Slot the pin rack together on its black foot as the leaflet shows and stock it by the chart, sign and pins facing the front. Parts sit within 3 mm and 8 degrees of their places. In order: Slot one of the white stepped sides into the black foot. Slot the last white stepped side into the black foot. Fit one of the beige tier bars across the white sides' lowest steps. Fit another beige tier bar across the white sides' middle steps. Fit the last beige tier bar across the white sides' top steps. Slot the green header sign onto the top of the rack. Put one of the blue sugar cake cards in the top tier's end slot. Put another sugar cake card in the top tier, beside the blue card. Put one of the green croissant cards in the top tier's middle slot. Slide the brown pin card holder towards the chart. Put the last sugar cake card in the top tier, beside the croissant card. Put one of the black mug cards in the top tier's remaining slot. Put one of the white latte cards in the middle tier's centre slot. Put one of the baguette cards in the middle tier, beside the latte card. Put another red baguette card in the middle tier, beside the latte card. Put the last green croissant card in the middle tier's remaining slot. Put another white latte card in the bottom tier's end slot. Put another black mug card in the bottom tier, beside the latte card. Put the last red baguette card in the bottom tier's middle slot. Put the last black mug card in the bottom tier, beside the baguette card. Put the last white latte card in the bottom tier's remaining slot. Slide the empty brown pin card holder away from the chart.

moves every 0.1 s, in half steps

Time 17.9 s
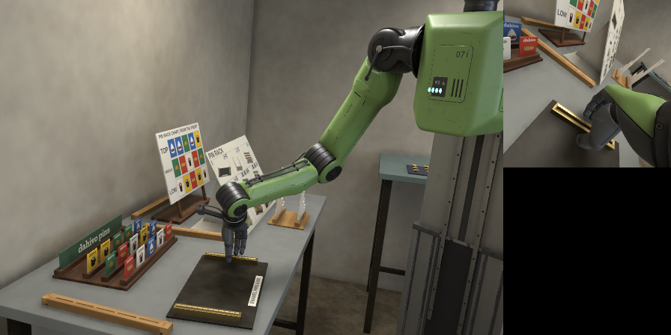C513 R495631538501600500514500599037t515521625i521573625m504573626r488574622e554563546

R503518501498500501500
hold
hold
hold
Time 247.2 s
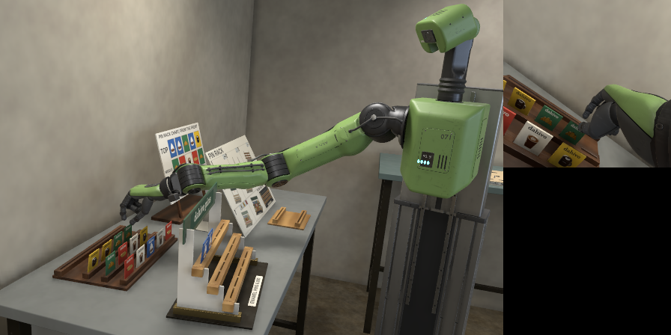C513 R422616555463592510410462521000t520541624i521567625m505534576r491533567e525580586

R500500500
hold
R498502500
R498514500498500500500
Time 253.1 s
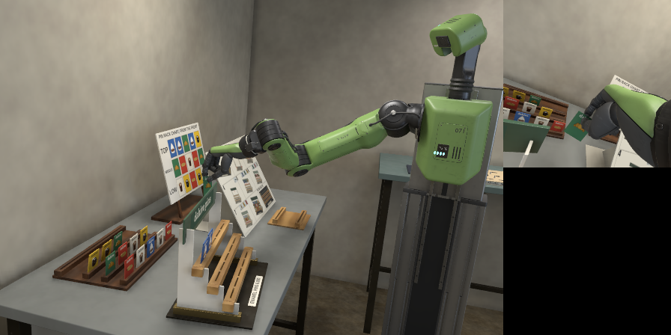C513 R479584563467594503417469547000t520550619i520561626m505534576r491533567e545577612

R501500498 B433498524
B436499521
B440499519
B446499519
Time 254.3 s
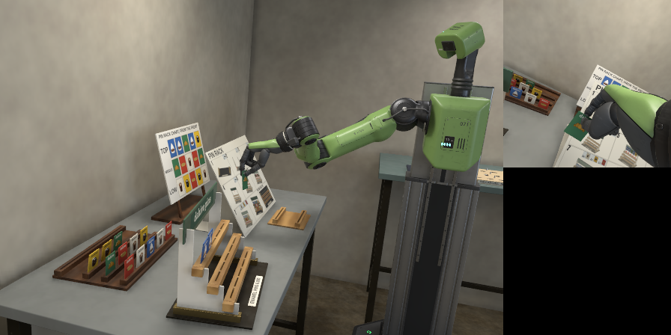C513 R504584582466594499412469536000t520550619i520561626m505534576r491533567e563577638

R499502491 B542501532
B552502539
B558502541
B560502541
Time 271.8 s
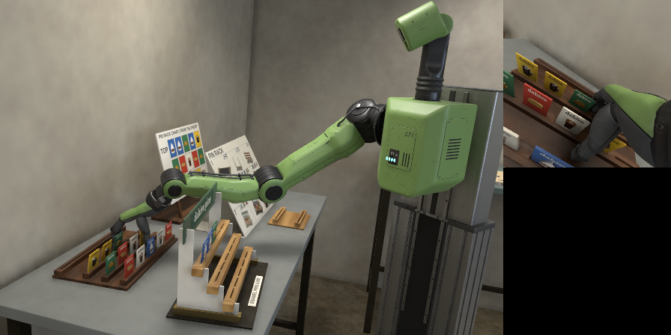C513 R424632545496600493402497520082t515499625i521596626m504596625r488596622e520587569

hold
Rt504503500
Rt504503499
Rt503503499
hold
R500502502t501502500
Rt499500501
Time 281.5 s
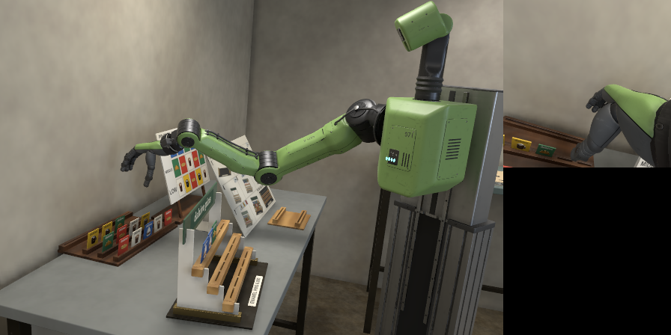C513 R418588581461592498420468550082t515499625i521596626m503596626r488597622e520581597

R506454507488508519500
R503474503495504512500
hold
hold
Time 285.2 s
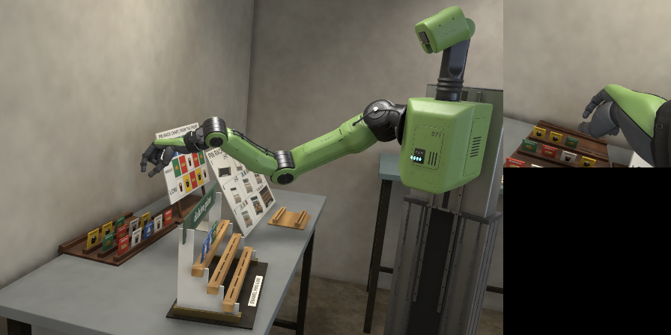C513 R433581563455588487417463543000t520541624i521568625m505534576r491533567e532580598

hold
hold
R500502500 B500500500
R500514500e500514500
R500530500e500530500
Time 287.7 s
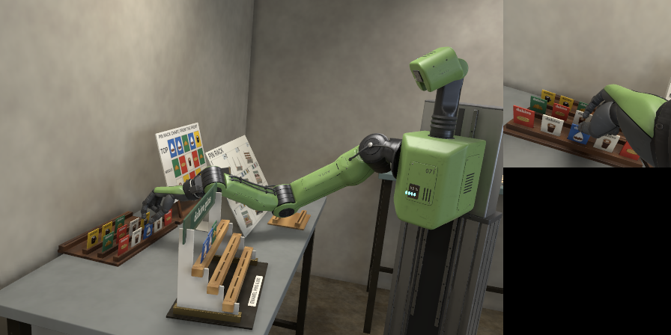C513 R434618563455588485416465542000t520541624i521568625m505534576r491533567e535609600

R504524500
R500518500
R496516500
R496516500500500500500
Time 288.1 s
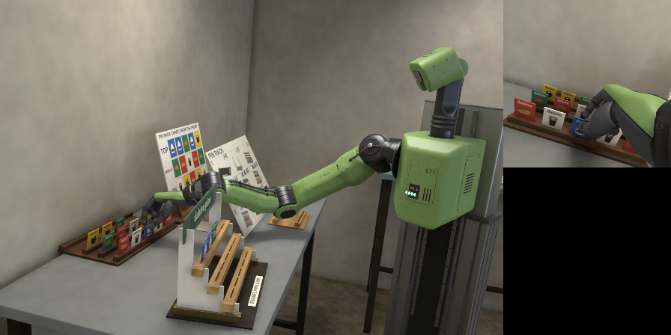C513 R434623564456588485416465542000t520541624i521568625m505534576r491533567e536610601

R498510500500500500500
R500504500500500500500
hold
hold
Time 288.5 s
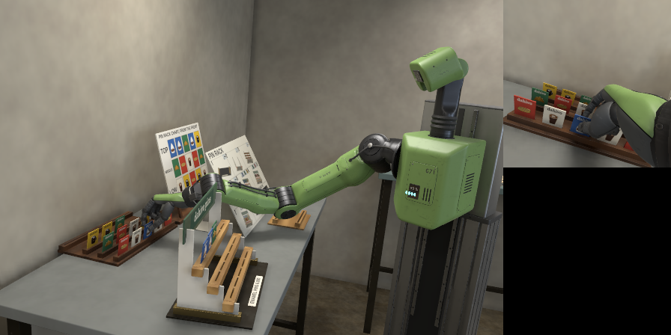C513 R434624564456588485416465541000t520541624i521568625m505534576r491533567e536611600

Rt501507497i500493500
Ri500492500
hold
hold
Rt500504498i500496500
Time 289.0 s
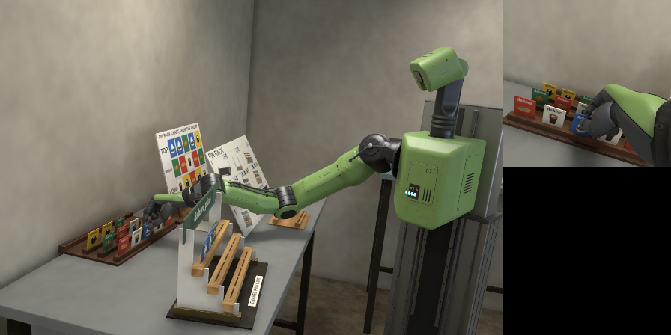C513 R434624564456589485416465541000t521547622i521561626m505534576r491533567e536611600

Rt501505498i500495500
Rt501506497i500493499
Rt501506497i499493498
Rt500507497i499495498
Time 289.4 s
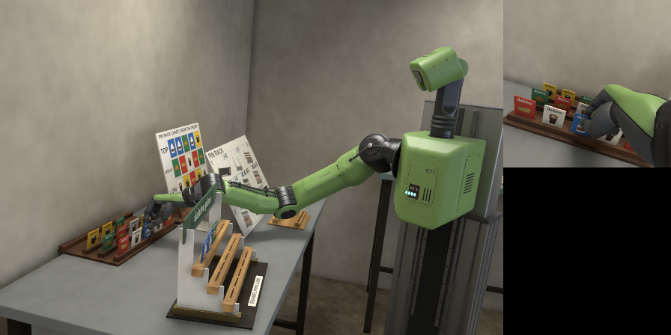C513 R434624564456589485416465541000t521548621i521560626m505534576r491533567e536611600

Rt500507496i499498498
hold
hold
R500490500
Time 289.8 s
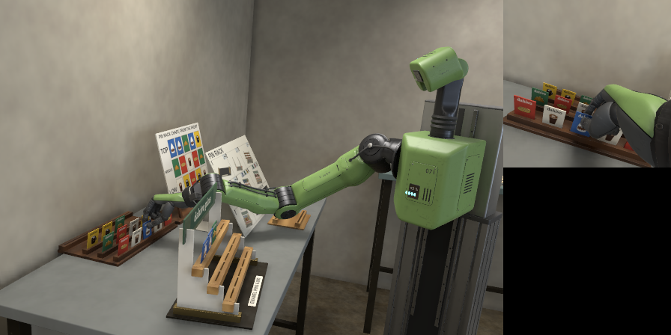C513 R434623564456589485416465542000t521550620i520562626m505534576r491533567e536611600

R500480500
R500472498500502502500
R504466498
R515450493500504500500
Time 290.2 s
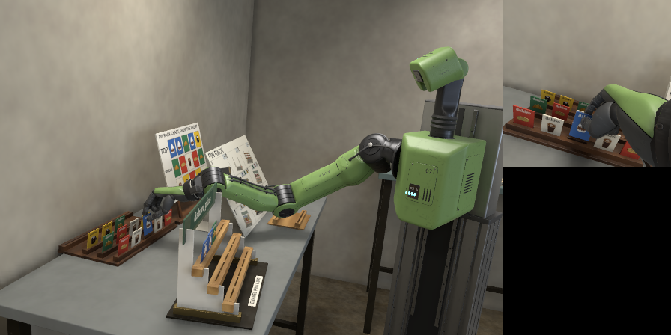C513 R434617563455588485417465543000t521550619i520562626m505534576r491533567e535609600

R529434488500506498500
R541426485498506498500
R547428482496506498500
R551432482494506498500
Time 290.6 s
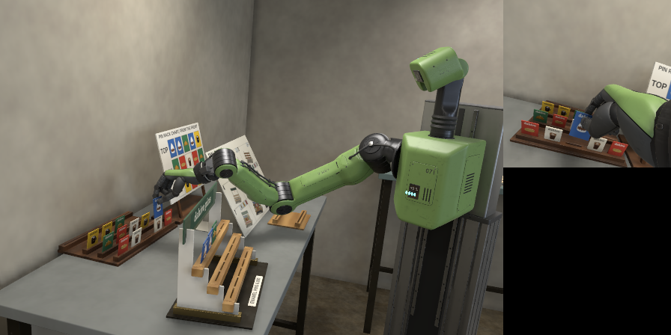C513 R443601560455588486419466547000t521550619i520562626m505534576r491533567e533607599

R553432482494506500500
R553434484492506501500
R551434486492506501500
R545444489492504501500
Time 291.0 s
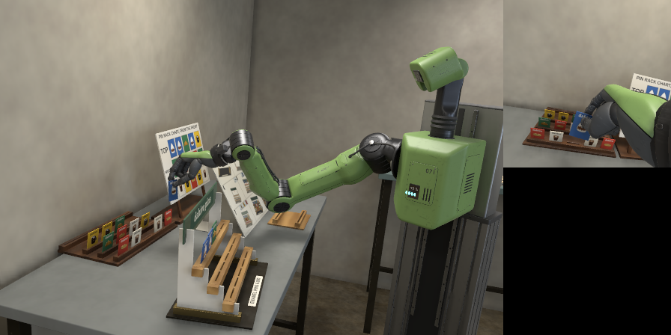C513 R455587557453587482421468553000t521550619i520562626m505534576r491533567e531604597

R537454491494502500500
R522474494
hold
hold
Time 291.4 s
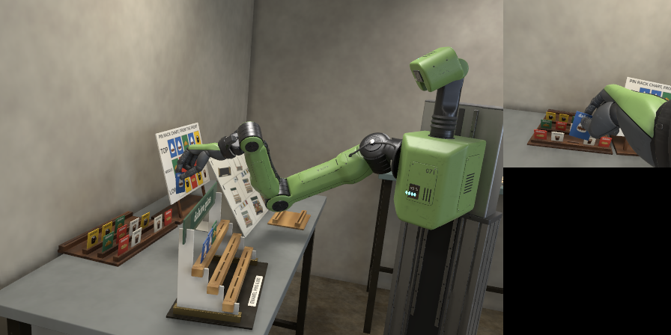C513 R458582556453586481422469554000t521550619i520562626m505534576r491533567e529602595

hold
hold
B494500501
B484500502
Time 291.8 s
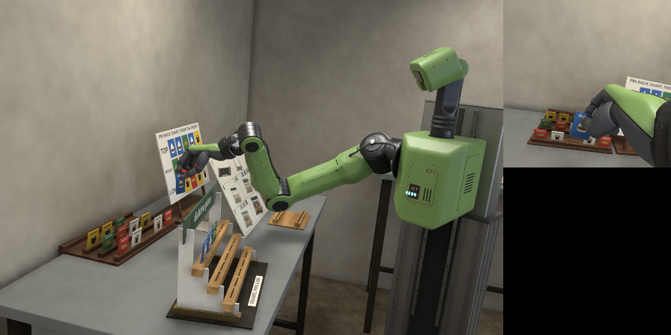C513 R459583556454587481421469553000t521550619i520562626m505534576r491533567e530602595

B472500504
B461500506
B452500507
B445500508
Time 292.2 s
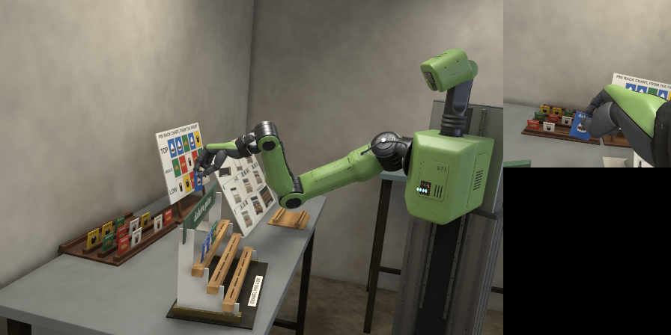C513 R472583566454586480420469552000t521550619i520562626m505534576r491533567e541602604

B439499509
B435499510
B434499509
B436499508
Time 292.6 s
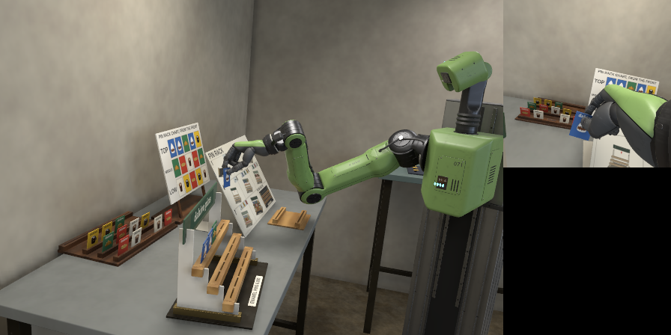C513 R493582580454586479419469550000t521550619i520562626m505534576r491533567e559602621

B439500508
B444500507
B451500508
B460500507
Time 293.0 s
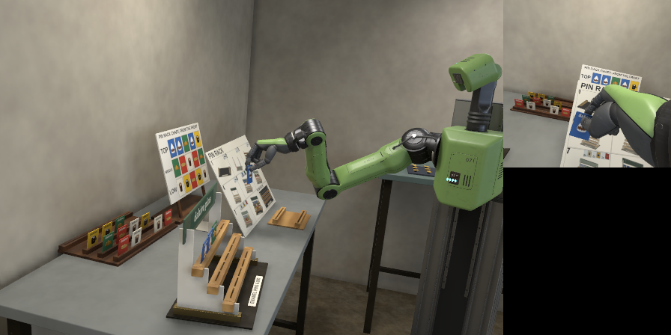C513 R509582594455586478418469548000t521550619i520562626m505534576r491533567e576602636

B471500505
B483500503
B494500502
B508500509
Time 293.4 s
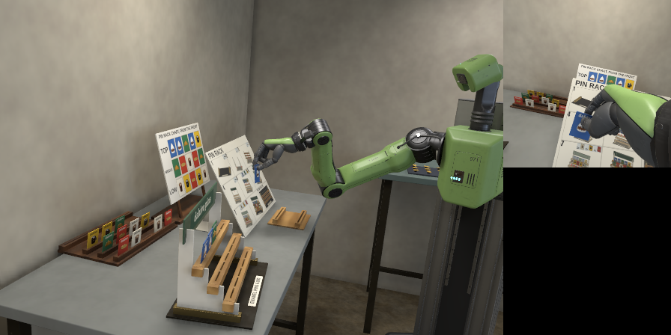C513 R514582596455586477417469547000t521550619i520562626m505534576r491533567e581602641

B524500522
B538501537
R496504490 B549502548
B556503555
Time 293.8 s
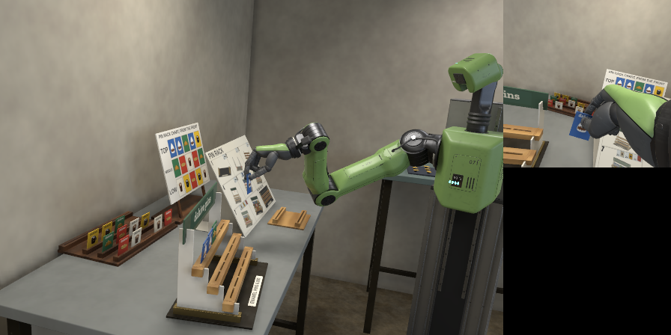C513 R506582560458586472412469537000t521551619i520562626m505534576r491533567e570602617

B558503556
B555502553
R502498500 B547502546
B536501537
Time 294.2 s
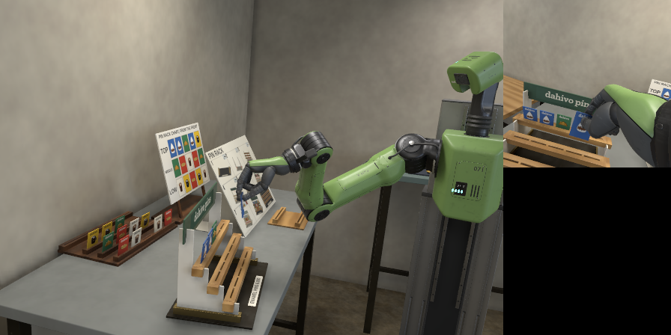C513 R503583513463587466408470523000t521551619i520562626m505534576r491533567e557602578

B523501522
R502496507
R501496509
R502496507
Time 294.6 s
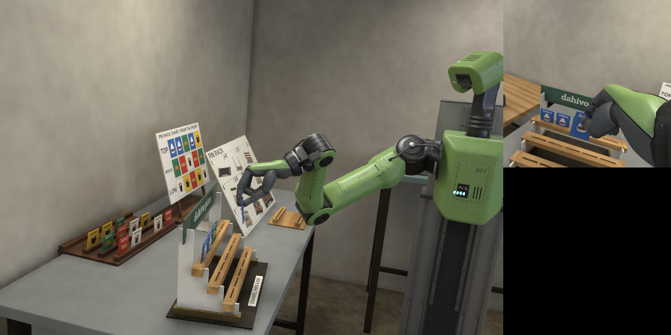C513 R504582507463586465407469521000t521551619i520562626m505534576r491533567e555602569

R502500501498500499500
R500502494
hold
hold
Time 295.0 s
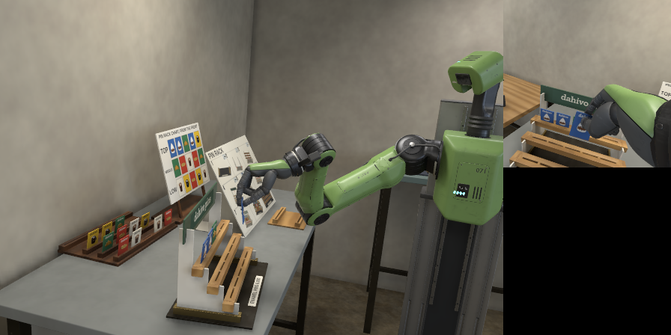C513 R504582506464586465407470521000t521551619i520562626m505534576r491533567e555602569

hold
hold
R484514512501504503500
R469526526502508507500
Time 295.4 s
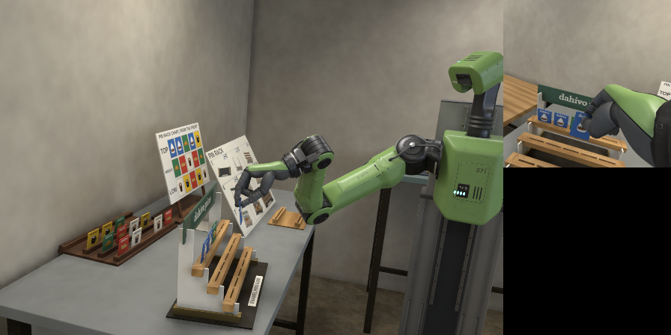C513 R501584508462586466408468523000t521551619i520562626m505534576r491533567e555603570

R455536538503510509500
R451538543503510511500
R456536541503508509500
R465528533503506509500
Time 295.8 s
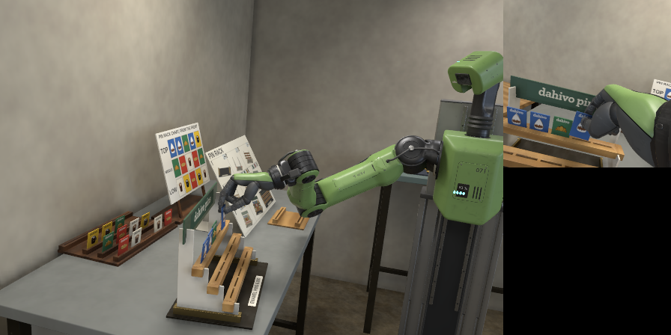C513 R491592517453584471412461528000t521551619i520562626m505534576r491533567e553602583

R480514519
hold
hold
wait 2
R499500502
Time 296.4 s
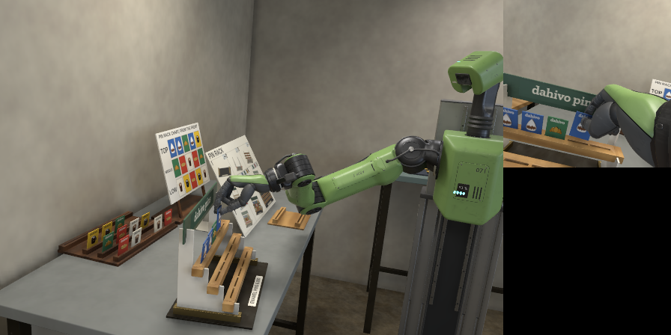C513 R489593519452583472413459529000t521551619i520562626m505534576r491533567e553601587

R499500502
R499500502
R499500502500500500500
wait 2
R503506499
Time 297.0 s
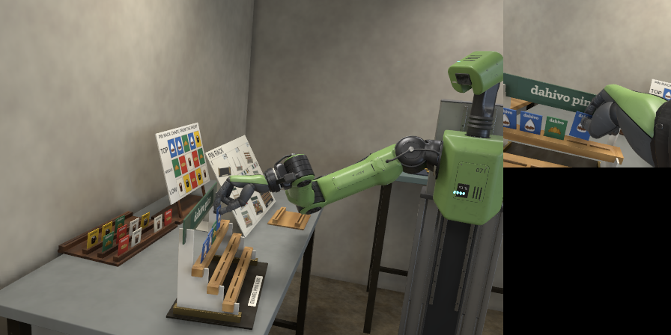C513 R489593519451583472414459529000t521551619i520562626m505534576r491533567e553601587

R503514497
R503514497
R501510498
R501506498500500500500
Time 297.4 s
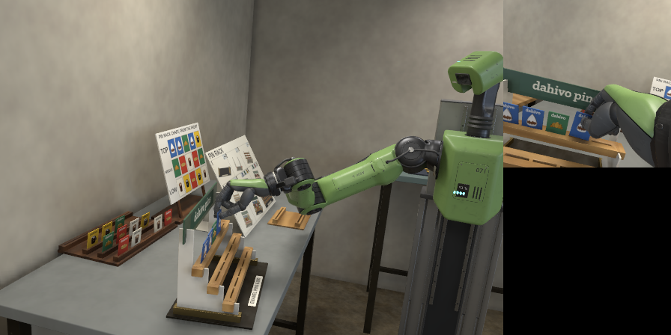C513 R489596519452583472413459529000t521551619i520562626m505534576r491533567e554602588

R500504500
hold
R501500503
R501502503
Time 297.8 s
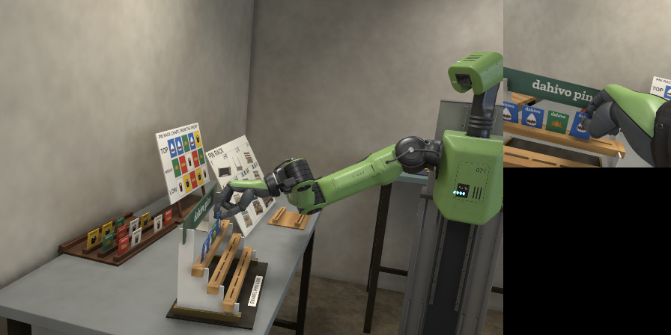C513 R489597519452583472413459529000t521551619i520562626m505534576r491533567e554602589

R502506501
R501508498
R501508498
R501506498
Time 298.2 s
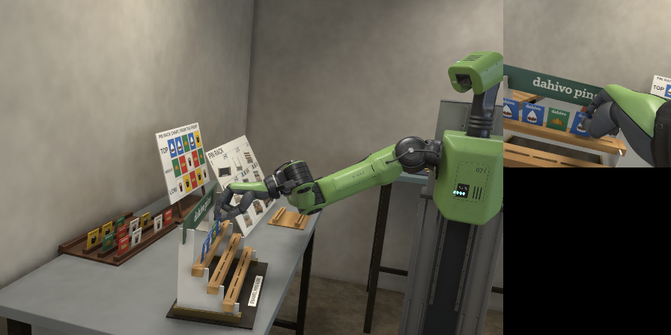C513 R489598519452583472413460528000t521551619i520562626m505534576r491533567e554602589

R503504499498500499500
hold
R500500500500500500500
R500500500
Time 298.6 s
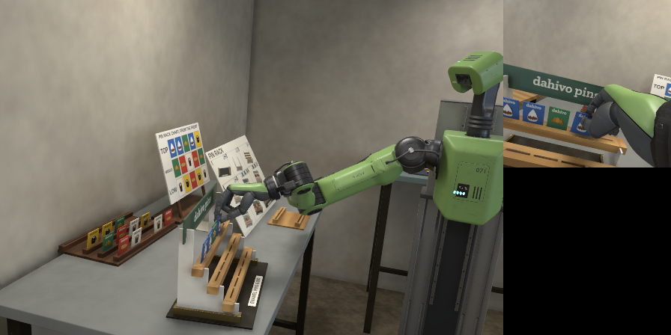C513 R490599519452583471413460529000t521551619i520562626m505534576r491533567e554602590

hold
Rt501492503i500505500
Rt502487505i500508500
Rt503483506i500508500
